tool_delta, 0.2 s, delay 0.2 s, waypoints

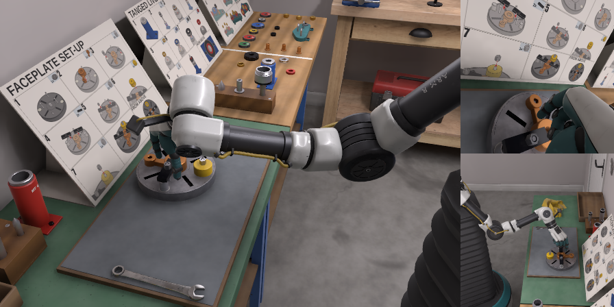R -134 546 723, 0 100 0, -55 0 84, 48, tips 15 4 124, 15 89 125, 6 44 74, -10 41 64, -22 39 58. Base. Camera 633, 0 58 81, 100 0 0

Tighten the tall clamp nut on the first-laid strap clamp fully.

R499499495500500500501t500500500i500500500m500500500r500500502l501500502 B500500500
